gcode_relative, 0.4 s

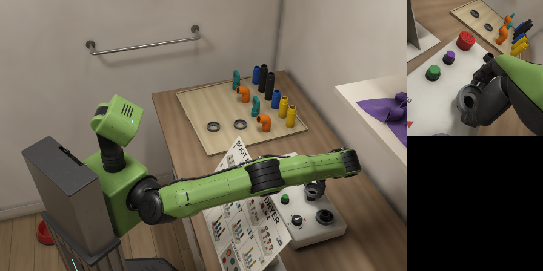R 523 -432 111, -4 -5 -100, 42 91 -6, 51, tips 17 13 124, 24 80 125, 6 80 126, -10 43 56. Base. Camera -396 -806 1187, 54 52 -67, 68 -73 -2

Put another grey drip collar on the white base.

G91 G1 X0.3 Y-0.4 Z-2.4 A-0.1 B-1.4 C1.5 S36.7
M100 (thumb) -1.0 -0.2 0.1
